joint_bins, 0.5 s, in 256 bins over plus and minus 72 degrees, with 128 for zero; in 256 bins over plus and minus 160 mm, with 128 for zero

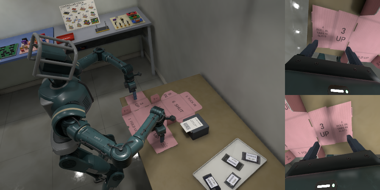R joints 81 55 -88 98 90 -81 37, 470 -252 83, -1 13 -99, 11 -99 -13, 90. L joints 79 45 -87 110 85 -82 70, 424 149 78, -1 -12 -99, 10 -99 11, 90. Torso joints 366. Base. Camera 274 -1013 1113, 14 73 -67, 95 -29 -12

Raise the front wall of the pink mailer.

120 123 121 109 121 139 115 208 122 129 121 117 120 136 117 209 128 128 128 128
